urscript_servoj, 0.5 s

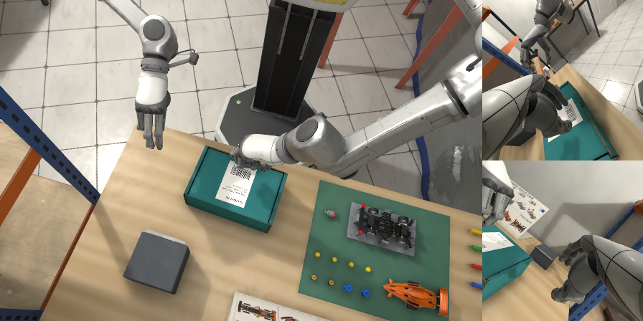R joints 29 72 -60 130 -11 -51 88, 587 -254 1007, 46 9 -88, 87 17 47, 59, tips 12 13 134, 26 89 135, 7 89 135, -11 44 71. L joints 101 40 -126 94 -9 21 89, 581 -11 985, 4 0 -100, 7 100 0, 31, tips 15 -27 134, 26 -74 135, 7 -74 135, -11 -44 71. Torso joints 790. Base. Camera 940 4 1747, -42 -6 -90, -27 96 7
servoj([0.5018, 1.2588, -1.0455, 2.2750, -0.1849, -0.8970, 1.5304]) # right
rq_move(109) # right
set_thumb([0.012, 0.013, 0.134]) # right
set_index([0.026, 0.089, 0.135]) # right
set_middle([0.007, 0.089, 0.135]) # right
set_ring([-0.011, 0.044, 0.071]) # right
servoj([1.7559, 0.6962, -2.1911, 1.6451, -0.1511, 0.3598, 1.5608]) # left
rq_move(180) # left
set_thumb([0.015, -0.027, 0.134]) # left
set_index([0.026, -0.074, 0.135]) # left
set_middle([0.007, -0.074, 0.135]) # left
set_ring([-0.011, -0.044, 0.071]) # left
set_torso([0.790])
set_base([0.000, 0.000, 0.0000])

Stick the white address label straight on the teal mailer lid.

servoj([0.5006, 1.2583, -1.0451, 2.2719, -0.1858, -0.8946, 1.5314]) # right
set_ring([-0.011, 0.044, 0.072]) # right
servoj([1.8088, 0.9218, -2.2315, 1.7220, -0.1950, 0.4931, 1.5035]) # left
rq_move(109) # left
set_thumb([0.013, -0.013, 0.134]) # left
set_index([0.026, -0.089, 0.135]) # left
set_middle([0.007, -0.088, 0.135]) # left
set_base([0.000, 0.000, -0.0001])
